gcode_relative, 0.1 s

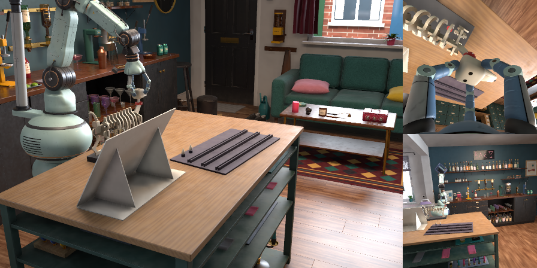R 78 -396 246, 9 -6 -99, 100 1 9, 47, tips 0 -30 146, 28 16 146, -28 16 146. Base. Camera -1505 -1522 683, 85 42 -32, 45 -89 0

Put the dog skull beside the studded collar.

G91 G1 X0.0 Y0.0 Z-0.5 A0.0 B0.0 C0.0 S31.7
